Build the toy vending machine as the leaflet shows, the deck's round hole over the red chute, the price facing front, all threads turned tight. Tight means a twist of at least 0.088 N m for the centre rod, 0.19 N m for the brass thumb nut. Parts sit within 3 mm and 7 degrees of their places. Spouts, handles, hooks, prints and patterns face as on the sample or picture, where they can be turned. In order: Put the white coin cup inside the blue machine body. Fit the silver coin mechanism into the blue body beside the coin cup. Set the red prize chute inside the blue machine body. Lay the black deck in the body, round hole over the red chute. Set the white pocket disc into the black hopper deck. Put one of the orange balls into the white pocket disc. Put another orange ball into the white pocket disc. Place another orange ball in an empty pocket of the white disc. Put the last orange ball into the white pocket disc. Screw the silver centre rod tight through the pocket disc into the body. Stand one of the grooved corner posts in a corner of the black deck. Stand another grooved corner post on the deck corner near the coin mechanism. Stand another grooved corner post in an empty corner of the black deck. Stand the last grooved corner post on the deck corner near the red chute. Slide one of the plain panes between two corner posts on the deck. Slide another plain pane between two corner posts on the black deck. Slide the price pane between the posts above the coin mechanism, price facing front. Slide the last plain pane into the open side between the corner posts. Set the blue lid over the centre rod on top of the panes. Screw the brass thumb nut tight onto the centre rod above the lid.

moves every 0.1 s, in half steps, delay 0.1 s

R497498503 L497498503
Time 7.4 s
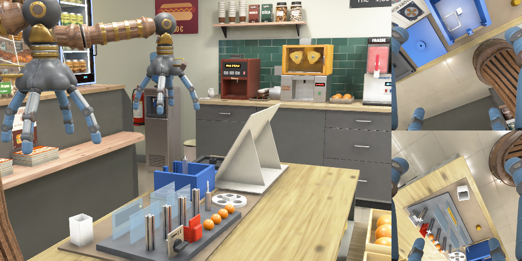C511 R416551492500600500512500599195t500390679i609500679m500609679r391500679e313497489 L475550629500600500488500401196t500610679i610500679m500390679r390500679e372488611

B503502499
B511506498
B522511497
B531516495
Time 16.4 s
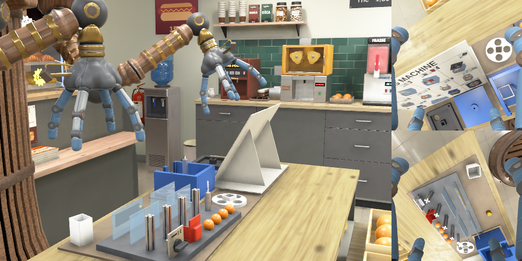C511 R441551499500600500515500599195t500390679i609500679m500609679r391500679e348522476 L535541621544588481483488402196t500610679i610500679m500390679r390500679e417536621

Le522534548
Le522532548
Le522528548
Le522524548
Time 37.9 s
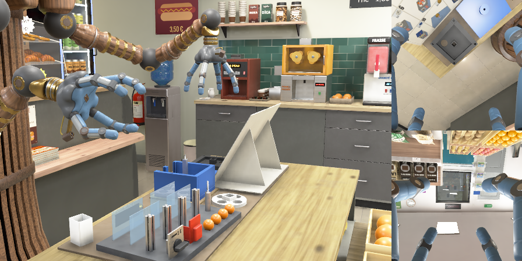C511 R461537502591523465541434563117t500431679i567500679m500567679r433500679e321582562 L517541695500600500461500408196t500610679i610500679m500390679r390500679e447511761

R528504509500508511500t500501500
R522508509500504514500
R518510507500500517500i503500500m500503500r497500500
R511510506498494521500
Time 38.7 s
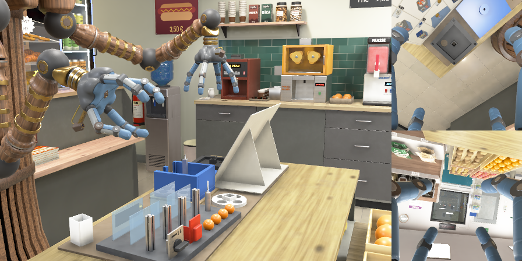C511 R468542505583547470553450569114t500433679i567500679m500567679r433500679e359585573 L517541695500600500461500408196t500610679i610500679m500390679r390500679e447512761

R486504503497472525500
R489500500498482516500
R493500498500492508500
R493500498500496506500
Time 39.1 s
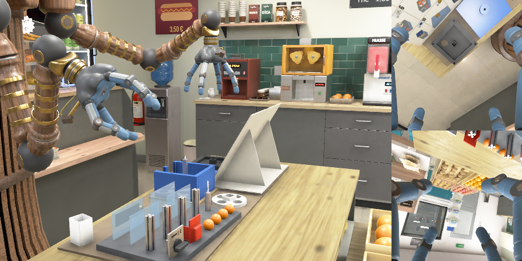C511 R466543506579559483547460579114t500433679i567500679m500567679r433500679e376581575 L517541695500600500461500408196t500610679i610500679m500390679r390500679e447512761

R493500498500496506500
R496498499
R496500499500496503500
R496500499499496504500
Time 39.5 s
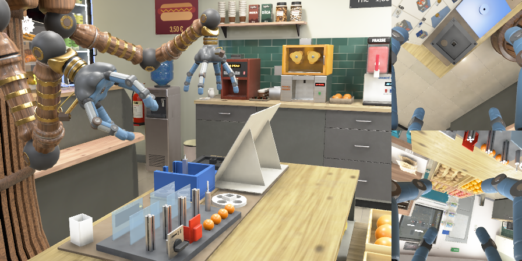C511 R465543506577562485546462580114t500433679i567500679m500567679r433500679e380580575 L517541695500600500462500408196t500610679i610500679m500390679r390500679e447512761

R496500499499496504500
R494500500500496503500
R493500498500496503500
R493500498500496503500
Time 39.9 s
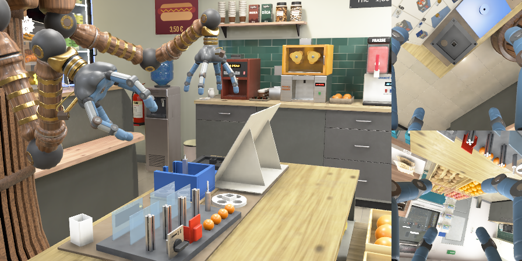C511 R464544507576564487544463582114t500433679i567500679m500567679r433500679e382579574 L517541695500600500461500408196t500610679i610500679m500390679r390500679e447512761

R496500499501496504500
R496500499500494506500
hold
R494500500500496503500
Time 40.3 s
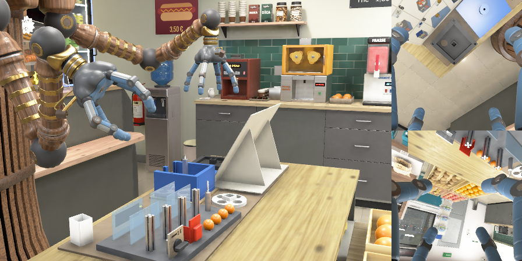C511 R464544507574566490542465584114t500433679i567500679m500567679r433500679e386578574 L517541695500600500461500408196t500610679i610500679m500390679r390500679e447512761

R493498498500496503500
R494498497499496504500e506498486
R496500499499496504500e497500480
R494500500500496503500e496502482
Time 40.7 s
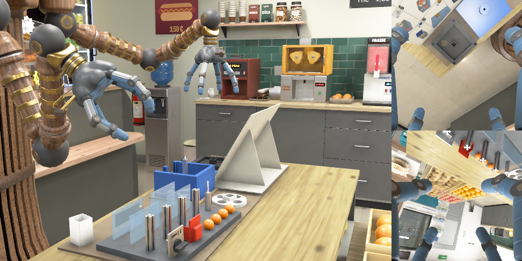C511 R463544507573568492541467585114t500433679i567500679m500567679r433500679e386578571 L517541695500600500461500408196t500610679i610500679m500390679r390500679e447512761

R494500500500494503500e495500480
R496496496e489502469
R497492494499496501500e481502460
R496496496499494501500e475504457
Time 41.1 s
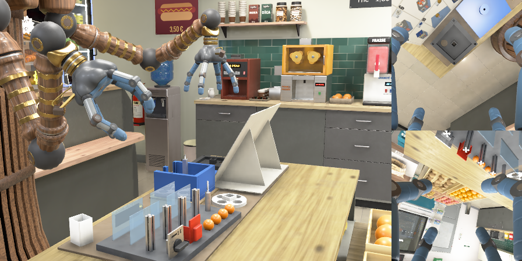C511 R463544506571570493539468586114t500433679i567500679m500567679r433500679e384578564 L517541695500600500461500408196t500610679i610500679m500390679r390500679e447512761

R494500500500494503500e471504461
R493506504501496504500e469504466
R494502503501496504500e474502464
R496498499500494503500e481500463
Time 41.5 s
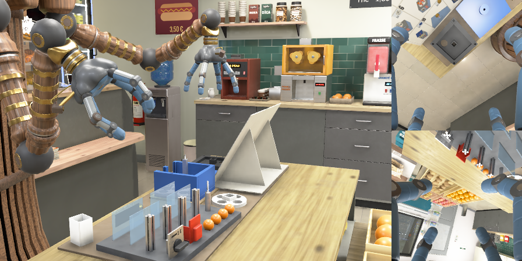C511 R462544507569572496537470588114t500433679i567500679m500567679r433500679e377579556 L517541695500600500461500408196t500610679i610500679m500390679r390500679e447512761

R496496499499494501500e481498463
R494500500500494503500e476498464
R490504501501494504500e475498466
R493500501500494503500e479496467
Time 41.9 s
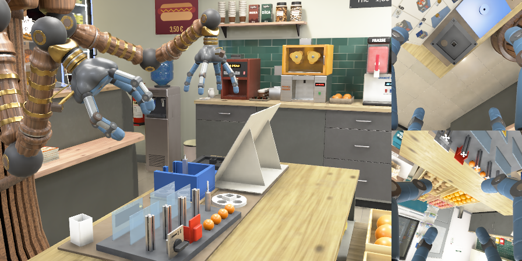C511 R461544507567574498534471590114t500433679i567500679m500567679r433500679e372578548 L517541695500600500461500408196t500610679i610500679m500390679r390500679e447512761

R496496501500494503500e485496467
R497498500500494503500e485494467
R494500500500494503500e481494469
R490502498501496504500e481492469
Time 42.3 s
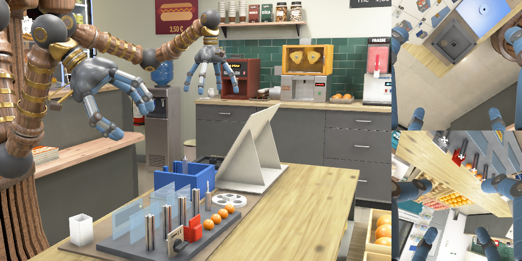C511 R461545507565576501531473591114t500433679i567500679m500567679r433500679e368577541 L517541695500600500461500408196t500610679i610500679m500390679r390500679e447512761

R492502500501496504500e485492470
R494500500500494503500e488492473
R494498500500494503500e491492473
R494498500499494504500e491490473
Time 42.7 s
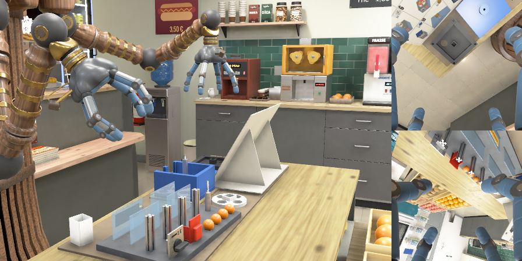C511 R459545507563578503529474592114t500433679i567500679m500567679r433500679e364576535 L517541695500600500461500408196t500610679i610500679m500390679r390500679e447512761

R494502500499494504500e489490474
R494500500500494503500e489490474
R494498500500494503500e492490474
R494498500500496503500e493490476
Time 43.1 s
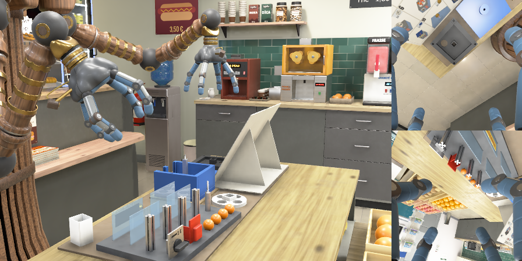C511 R459545507560580505525475594114t500433679i567500679m500567679r433500679e361574530 L517541695500600500461500408196t500610679i610500679m500390679r390500679e447512761

R493500501500496503500e493490476
R493500501500496506500e493490476
R494500500500494506500
R494498500500494503500e493488479
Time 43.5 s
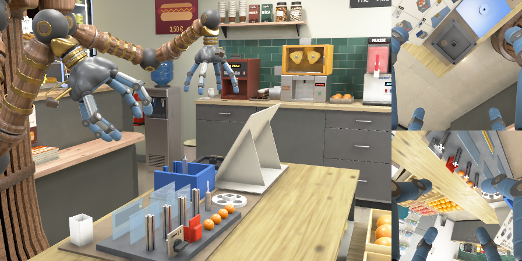C511 R458546508557582507523476594114t500433679i567500679m500567679r433500679e360572525 L517541695500600500461500408196t500610679i610500679m500390679r390500679e447512761

R494498500500494503500e490490476
R494500500500494503500e492488477
R494500500499494504500e493488479
R487500501497486511500e484468446
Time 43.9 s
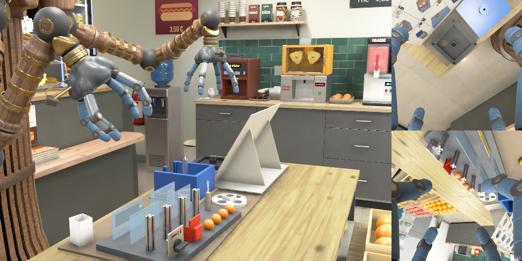C511 R457546507555583509519477595114t500433679i567500679m500567679r433500679e357569521 L517541695500600500461500408196t500610679i610500679m500390679r390500679e447512761

R479504504495470521500e469440405
R470506501495462527500e465420389
R466506499495458530500e473408392
R465508501494454531500e479400398
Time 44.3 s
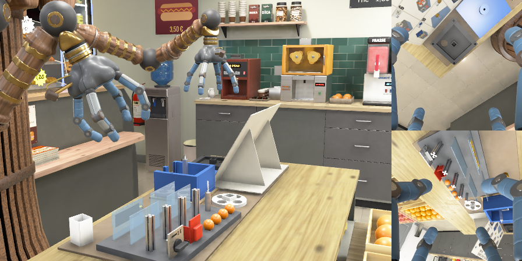C511 R452548508538591516501483599114t500433679i567500679m500567679r433500679e350554499 L517541695500600500462500408196t500610679i610500679m500390679r390500679e447512761

R462510504492450532500e487394406
R460512505491450531500e496396421
R460514505491450528500e500404434
R462516504491456522500e497408445
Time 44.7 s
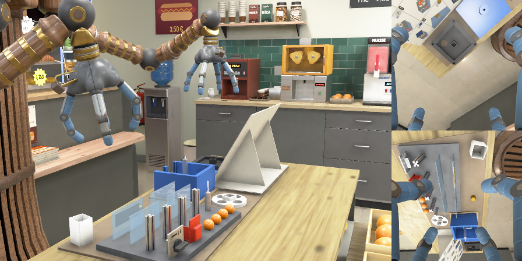C511 R443551509508598518468486594114t500433679i567500679m500567679r433500679e347532482 L517541695500600500461500408196t500610679i610500679m500390679r390500679e447512761

R463518505491462517500e491412453
R465520504491466511500e488426464
R469522502491470506500e486440474
R472522502493476501500e480450480
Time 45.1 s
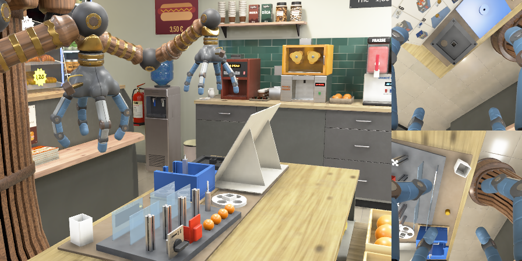C511 R435556509492599511444487581114t500433679i567500679m500567679r433500679e344515473 L517541695500600500461500408196t500610679i610500679m500390679r390500679e447512761

R473524504494480497500e476454484
R476526504494482494500e469456485
R476526501494484491500e468458490
R479524501494488491500e469460491
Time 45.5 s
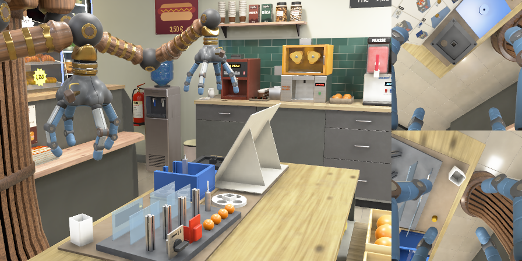C511 R430562509493600504431492572114t500433679i567500679m500567679r433500679e336505470 L517541695500600500461500408196t500610679i610500679m500390679r390500679e447512761

R482520501496490490500e472464494
R484516501497492491500e476482498
R489510503497496494500e484500501
R496504501499498496500e496502501
